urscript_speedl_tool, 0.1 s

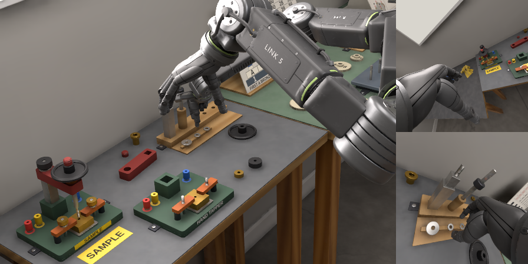R -71 932 1690, -1 100 3, -25 -3 97, 20, tips 13 17 105, 13 62 105, 5 36 63, -8 34 55, -18 33 50. L -41 538 1023, 0 100 0, 97 0 -26, 81, tips 13 10 103, 18 -89 104, 3 -90 105, -11 -90 102, -24 -88 86. Base. Camera 1010, -3 50 87, 100 7 0

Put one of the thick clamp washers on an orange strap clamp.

speedl(in_tool([-0.004, 0.024, 0.044, 0.00, 0.00, 0.00]), a=5) # right
rq_move(192) # right
set_thumb([0.000, 0.000, 0.000]) # right
set_index([0.000, 0.000, 0.000]) # right
set_middle([0.000, 0.000, 0.000]) # right
set_ring([0.000, 0.000, 0.000]) # right
set_little([0.000, 0.000, 0.000]) # right
speedl(in_tool([0.000, 0.000, 0.000, 0.00, 0.00, 0.00]), a=5) # left
rq_move(0) # left
set_thumb([0.000, 0.000, 0.000]) # left
set_index([0.000, 0.000, 0.000]) # left
set_middle([0.000, 0.000, 0.000]) # left
set_ring([0.000, 0.000, 0.000]) # left
set_little([0.000, 0.000, 0.000]) # left
set_base([0.000, 0.000, 0.00])
